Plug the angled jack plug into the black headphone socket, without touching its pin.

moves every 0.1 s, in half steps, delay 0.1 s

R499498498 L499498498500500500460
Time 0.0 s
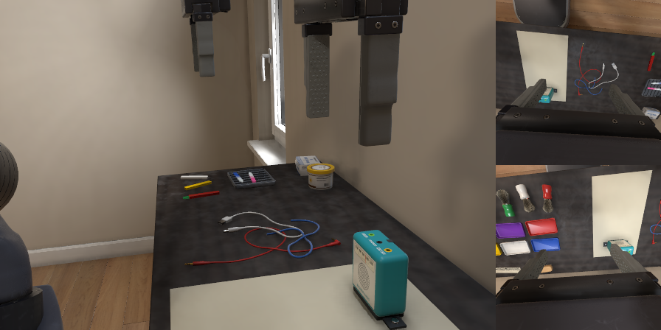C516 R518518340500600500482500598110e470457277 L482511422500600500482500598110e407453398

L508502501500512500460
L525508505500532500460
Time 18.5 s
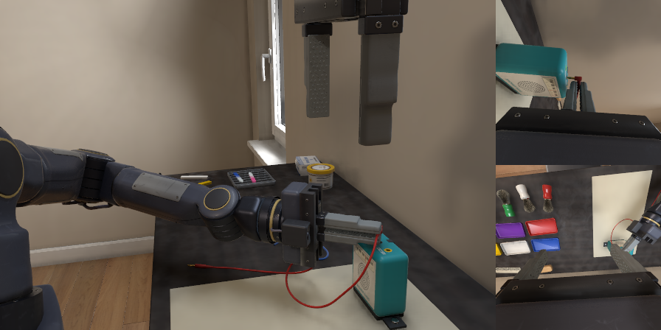C516 R518518340500600500482500598110e470457277 L541564386591499459499400500005e420560450

L497510500501500502500
hold
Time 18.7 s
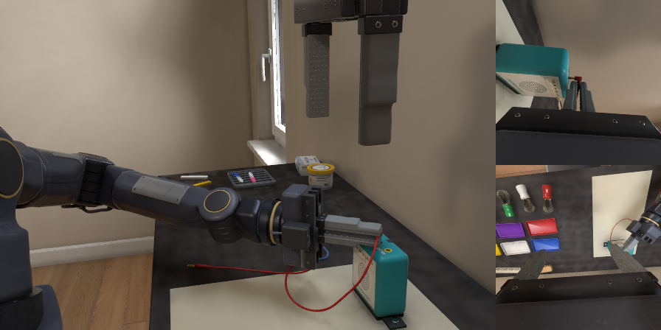C516 R518518340500600500482500598110e470457277 L541565386591499459499400500005e420561449

hold
hold
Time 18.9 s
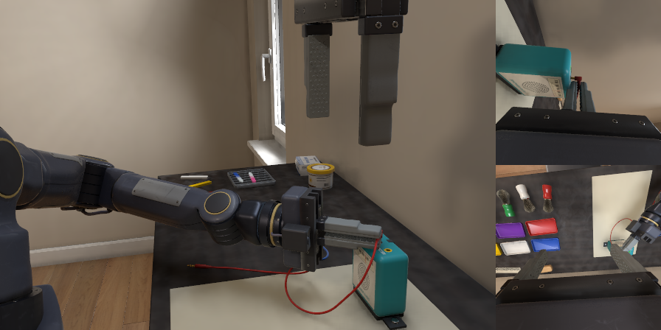C516 R518518340500600500482500598110e470457277 L541566386591500459499400500005e420561449

hold
hold
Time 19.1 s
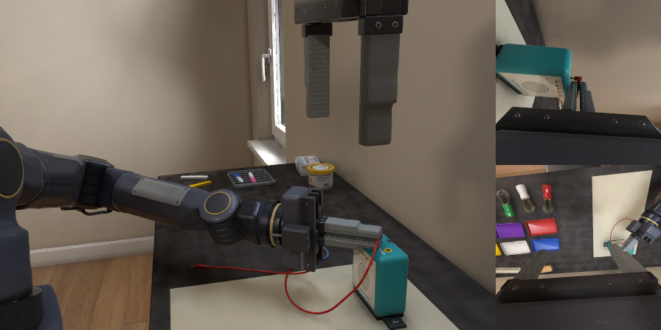C516 R518518340500600500482500598110e470457277 L541566386591500459499400500005e420561449

hold
hold
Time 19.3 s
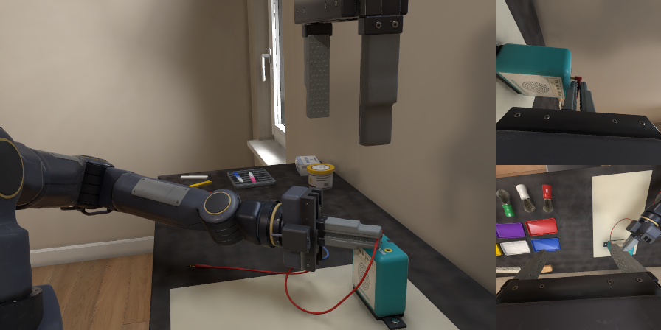C516 R518518340500600500482500598110e470457277 L541566386591500459499400500005e420561449

hold
hold
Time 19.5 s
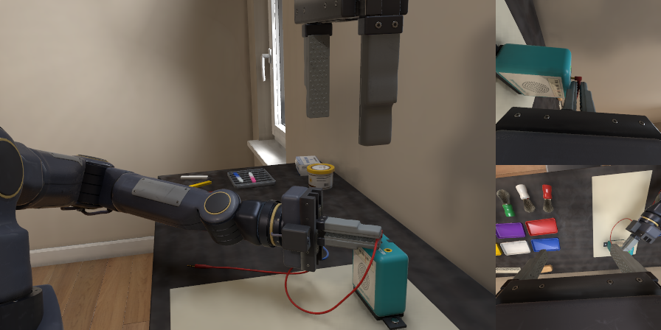C516 R518518340500600500482500598110e470457277 L541566386591500459499400500005e420561449

hold
L497500500501500502510
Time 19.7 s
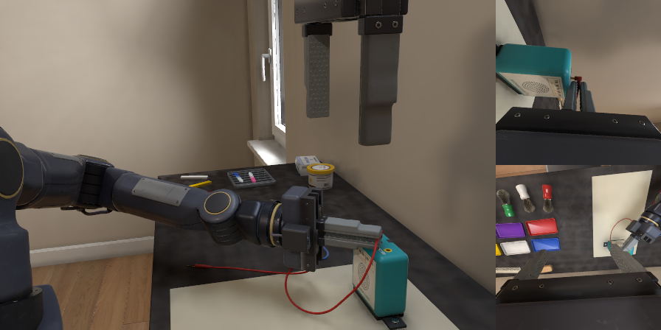C516 R518518340500600500482500598110e470457277 L541566386591500459499400500005e420561449

L497498500501500502508
L497496500
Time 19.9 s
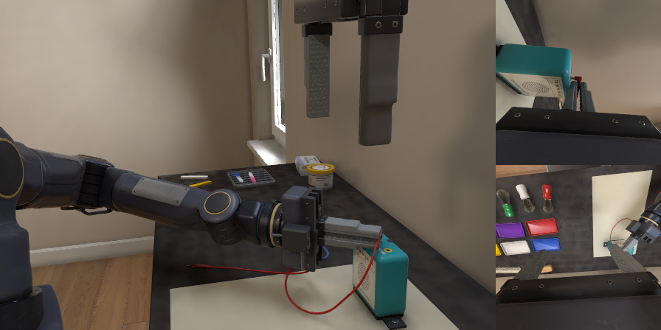C516 R518518340500600500482500598110e470457277 L541566386591500458500400499007e420560450

L497498500
hold
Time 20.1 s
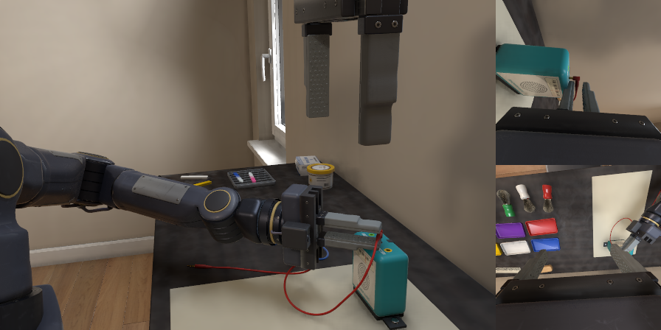C516 R518518340500600500482500598110e470457277 L541565386591500458500400499013e420559450

L499498498500500500500
hold
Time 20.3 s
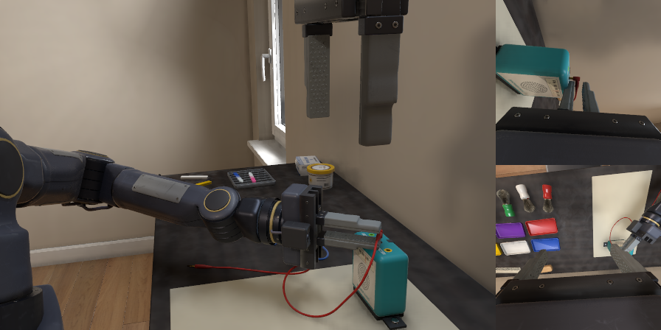C516 R518518340500600500482500598110e470457277 L541565386591500459500400499013e420559450

hold
hold
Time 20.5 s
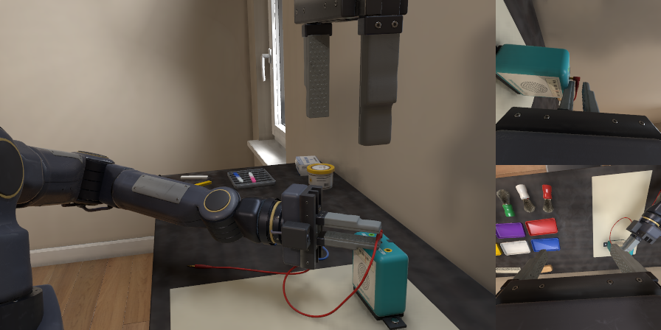C516 R518518340500600500482500598110e470457277 L541565386591500459500400500013e420559450

hold
hold
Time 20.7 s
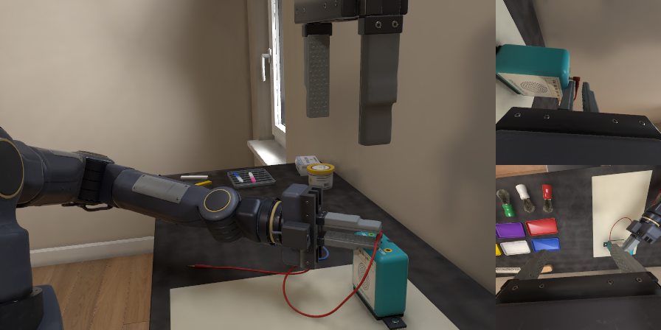C516 R518518340500600500482500598110e470457277 L541565386591500459500400500013e420559450

hold
hold
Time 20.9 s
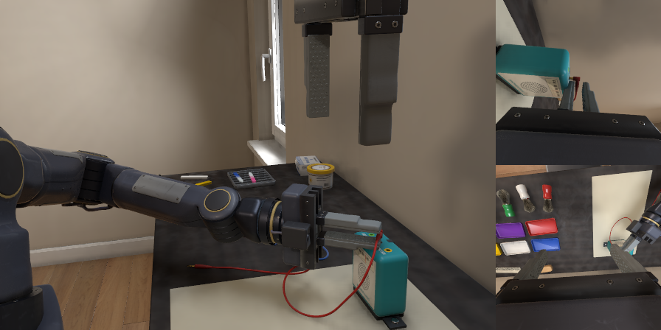C516 R518518340500600500482500598110e470457277 L541565386591500459500400500013e420559450

hold
hold
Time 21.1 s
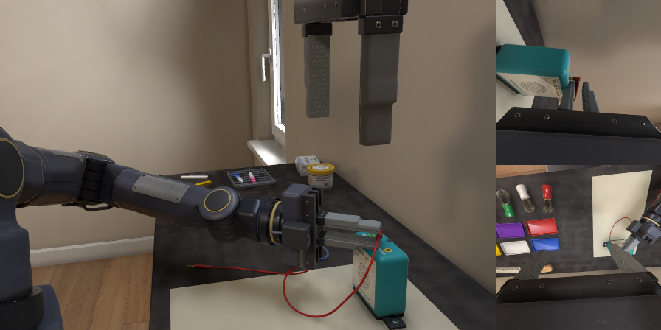C516 R518518340500600500482500598110e470457277 L541565386591500459500400500013e420559450

L490498500
L483498504500500500487
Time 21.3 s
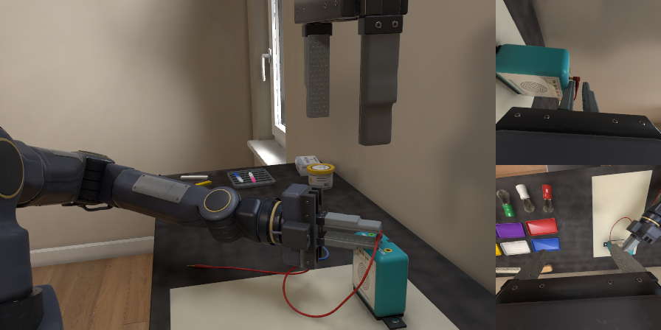C516 R518518340500600500482500598110e470457277 L541565386591500459500400500013e420559450

L482498507
L485496504
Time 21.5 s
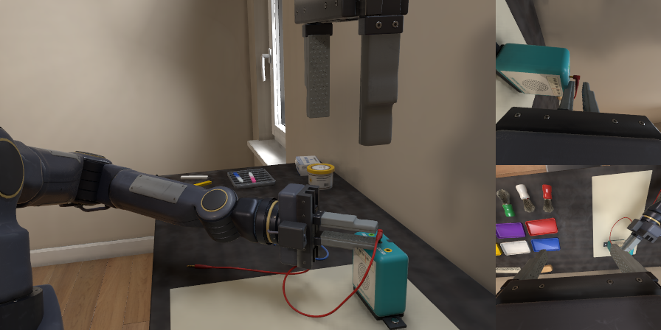C516 R518518340500600500482500598110e470457277 L539565387591500458500400500013e417560450

L491488505
L495480504
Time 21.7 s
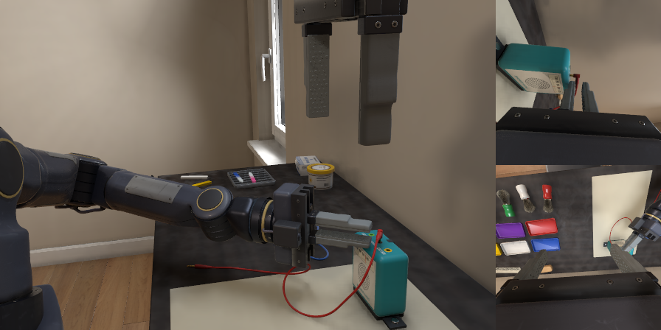C516 R518518340500600500482500598110e470457277 L538565387591500459500400500005e416560450

L500478503
L506478501
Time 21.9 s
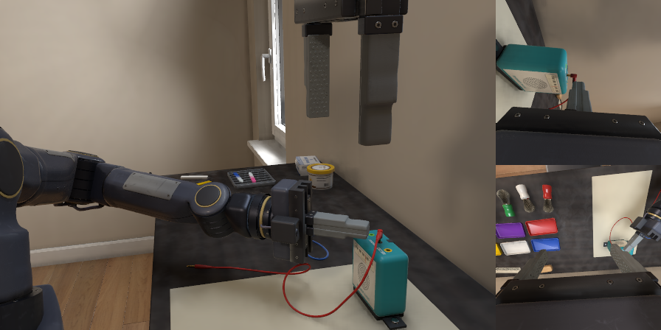C516 R518518340500600500482500598110e470457277 L537562388591500459500400500000e416557451

L518486500
L527496498
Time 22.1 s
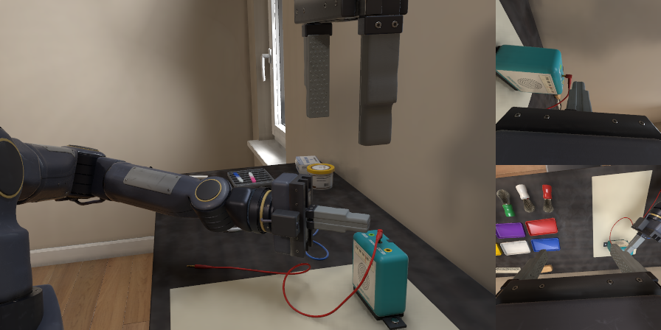C516 R518518340500600500482500598110e470457277 L538561389591500458500400500000e416556451

L526504497
L519506498
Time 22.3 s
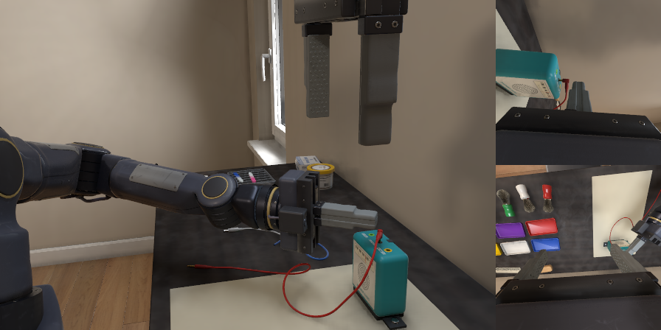C516 R518518340500600500482500598110e470457277 L542561389591500458500400500000e421556451

L509506498
L502508499
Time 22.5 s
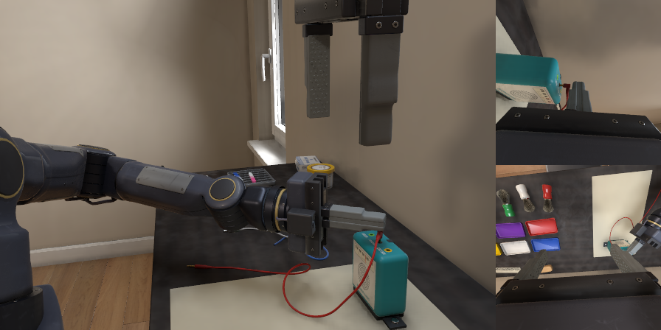C516 R518518340500600500482500598110e470457277 L544561389591500458500400500000e422557450

L499508498
L499508498
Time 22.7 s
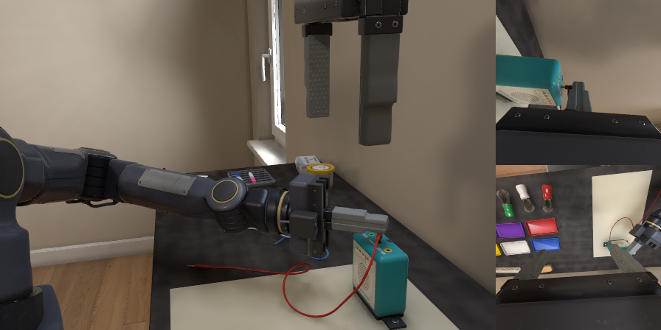C516 R518518340500600500482500598110e470457277 L544562389591500458500400500000e421559450

L499512498
L499514498
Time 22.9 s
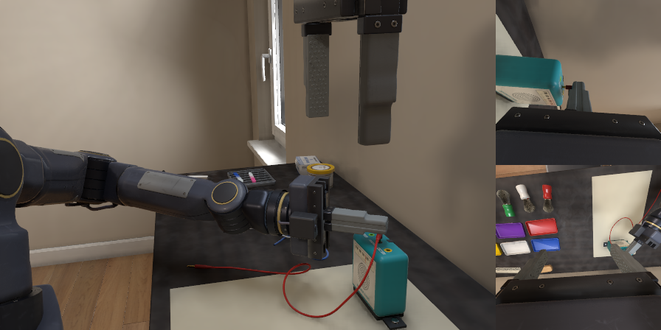C516 R518518340500600500482500598110e470457277 L544562389591499459499400500000e421560449

L499516498
L499518498
